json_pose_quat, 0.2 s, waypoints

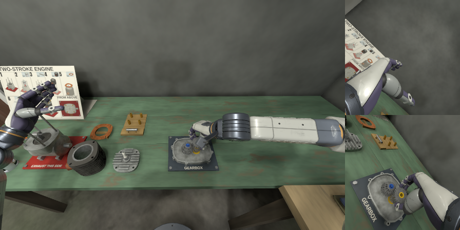R 440 -111 90, -1 2 -100, 88 47 0, 46, tips 15 15 124, 23 76 126, 6 77 125, -10 43 56, -22 42 51. L 486 399 299, 61 -78 11, -73 -61 -31, 96, tips 15 12 123, 21 -106 124, 4 -106 125, -13 -107 122, -28 -104 102. Base. Camera 132 -1 554, 71 -1 -70, -1 -100 0
{"right": {"position": [0.440, -0.111, 0.090], "rotation": [0.008, -0.514, -0.857, -0.006], "gripper": 0.046, "thumb": [0.015, 0.015, 0.124], "index": [0.023, 0.076, 0.126], "middle": [0.006, 0.077, 0.125], "ring": [-0.010, 0.043, 0.056], "little": [-0.022, 0.042, 0.051]}, "left": {"position": [0.486, 0.399, 0.299], "rotation": [0.218, 0.545, -0.383, 0.713], "gripper": 0.096, "thumb": [0.015, 0.012, 0.123], "index": [0.021, -0.106, 0.124], "middle": [0.004, -0.106, 0.125], "ring": [-0.013, -0.107, 0.122], "little": [-0.028, -0.104, 0.102]}, "base": [0.000, 0.000, 0.000]}

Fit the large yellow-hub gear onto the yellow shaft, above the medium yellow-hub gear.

{"right": {"position": [0.440, -0.111, 0.084], "rotation": [0.010, -0.512, -0.859, -0.010], "gripper": 0.031, "thumb": [0.015, 0.030, 0.122], "index": [0.023, 0.069, 0.125], "middle": [0.006, 0.070, 0.123], "little": [-0.021, 0.041, 0.051]}}
